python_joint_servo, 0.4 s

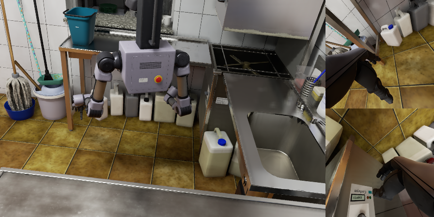R joints -13 10 90 -43 -67 -55, 333 -503 491, -3 -99 -14, 49 10 -87, 34, tips 15 23 125, 23 71 125, 5 72 125, -13 72 122, -33 72 109. L joints 1 11 78 14 -42 -4, 474 358 377, 0 0 -100, -100 0 0, 96, tips 15 12 123, 26 -105 124, 5 -106 125, -16 -106 122, -40 -102 103. Torso joints 178. Base. Camera -1488 454 1690, 79 -31 -54, -31 -95 9
right.servo_j([-0.218, 0.166, 1.576, -0.749, -1.164, -0.953])
right.gripper.move(0.034)
right.move_thumb(0.015, 0.023, 0.125)
right.move_index(0.023, 0.071, 0.125)
right.move_middle(0.005, 0.072, 0.125)
right.move_ring(-0.013, 0.072, 0.122)
right.move_little(-0.033, 0.072, 0.109)
left.servo_j([0.018, 0.199, 1.353, 0.243, -0.729, -0.065])
left.gripper.move(0.096)
left.move_thumb(0.015, 0.012, 0.123)
left.move_index(0.026, -0.105, 0.124)
left.move_middle(0.005, -0.106, 0.125)
left.move_ring(-0.016, -0.106, 0.122)
left.move_little(-0.040, -0.102, 0.103)
torso.move(0.178)
base.move(0.000, 0.000, 0.000)

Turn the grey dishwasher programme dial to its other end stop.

right.servo_j([-0.050, 0.298, 1.540, -0.636, -1.490, -0.871])
right.move_index(0.022, 0.071, 0.126)
right.move_middle(0.005, 0.072, 0.126)
right.move_ring(-0.012, 0.071, 0.122)
right.move_little(-0.033, 0.073, 0.109)
left.servo_j([0.015, 0.201, 1.354, 0.245, -0.729, -0.065])
